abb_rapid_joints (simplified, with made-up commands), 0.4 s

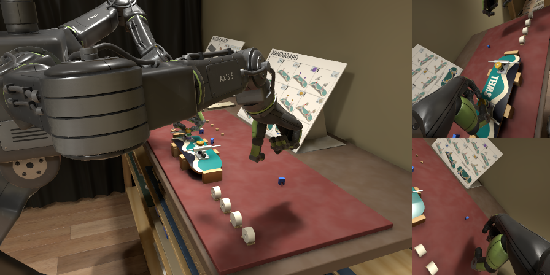R joints 114 73 -113 115 82 -53 25, 472 -295 131, -1 0 -100, 94 35 0, 22, tips 17 21 107, 17 72 108, 7 43 74, -10 40 66, -22 39 60. L joints 120 34 -129 129 56 -41 75, 403 61 79, 0 1 -100, -80 60 1, 6, tips 19 -32 106, 19 -62 109, 6 -45 63, -10 -43 56, -22 -42 51. Torso joints 401. Base. Camera 136 -851 425, 31 88 -36, 94 -34 -1
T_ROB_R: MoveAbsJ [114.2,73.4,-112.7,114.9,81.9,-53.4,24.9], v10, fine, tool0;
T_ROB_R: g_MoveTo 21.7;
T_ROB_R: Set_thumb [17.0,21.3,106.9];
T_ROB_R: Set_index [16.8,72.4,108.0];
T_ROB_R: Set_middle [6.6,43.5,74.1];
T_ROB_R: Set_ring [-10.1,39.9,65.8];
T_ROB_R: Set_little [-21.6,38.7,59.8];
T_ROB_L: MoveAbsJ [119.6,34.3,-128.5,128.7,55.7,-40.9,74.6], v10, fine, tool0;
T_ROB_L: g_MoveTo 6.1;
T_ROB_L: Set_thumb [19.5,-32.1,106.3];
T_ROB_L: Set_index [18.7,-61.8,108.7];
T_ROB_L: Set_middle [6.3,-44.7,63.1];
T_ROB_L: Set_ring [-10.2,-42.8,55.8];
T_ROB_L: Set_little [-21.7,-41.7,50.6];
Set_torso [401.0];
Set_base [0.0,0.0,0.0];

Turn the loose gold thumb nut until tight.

T_ROB_R: MoveAbsJ [114.1,73.4,-112.7,115.0,81.7,-53.3,25.1], v10, fine, tool0;
T_ROB_R: g_MoveTo 21.8;
T_ROB_R: Set_thumb [16.9,21.1,106.9];
T_ROB_R: Set_index [16.8,72.4,107.9];
T_ROB_R: Set_middle [6.6,43.8,73.3];
T_ROB_R: Set_ring [-10.1,39.8,65.9];
T_ROB_R: Set_little [-21.4,38.8,60.0];
T_ROB_L: MoveAbsJ [126.8,31.2,-141.0,121.8,84.3,-15.2,28.6], v150, fine, tool0;
T_ROB_L: g_MoveTo 0.0;
T_ROB_L: Set_thumb [18.9,-42.8,101.0];
T_ROB_L: Set_index [20.7,-49.2,101.6];
T_ROB_L: Set_middle [6.3,-44.2,63.5];
T_ROB_L: Set_ring [-10.3,-42.9,55.7];
T_ROB_L: Set_little [-21.4,-41.7,50.6];
Set_torso [402.2];
Set_base [0.1,0.0,0.0];
